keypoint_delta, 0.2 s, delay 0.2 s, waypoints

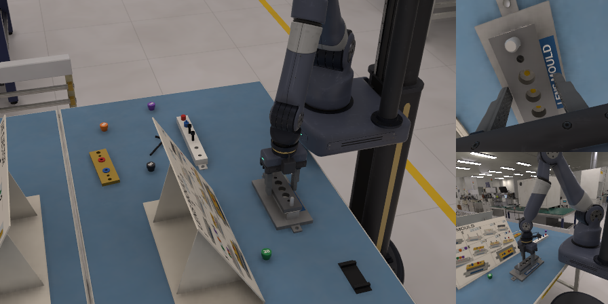R 152 1062 1330, 0 100 0, 96 0 29, 60. Base. Camera 1910, 1 58 81, 100 -1 0

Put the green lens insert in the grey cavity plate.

R499484498500500498500500498 B501500500
